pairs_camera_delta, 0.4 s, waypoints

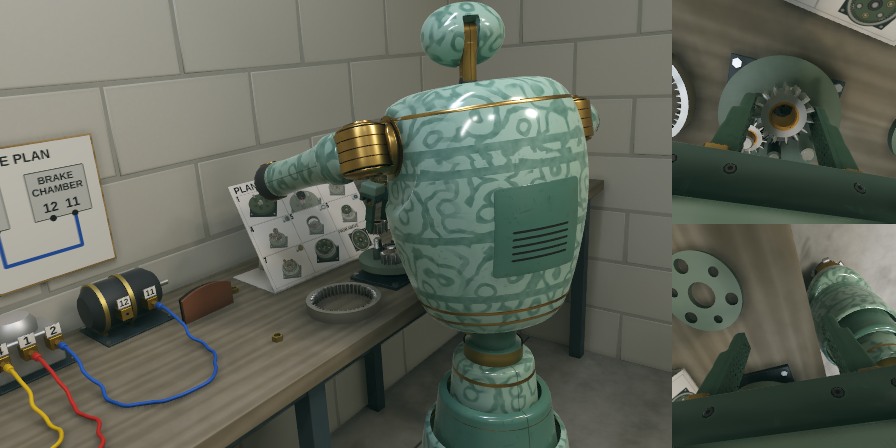R 388 -63 1550, 9 96 28, 70 14 -70, 72. L 108 -2 1475, -6 91 40, 64 -28 71, 54. Base. Camera 557, -9 -96 -28

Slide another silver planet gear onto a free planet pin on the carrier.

R: position x=+0 y=+0 z=+0 | L: position x=+2 y=+18 z=+20 rotation rx=+0.4 ry=-0.7 rz=-0.1 grip=-10 | base forward=+0 left=+0 turn_left=+0.0
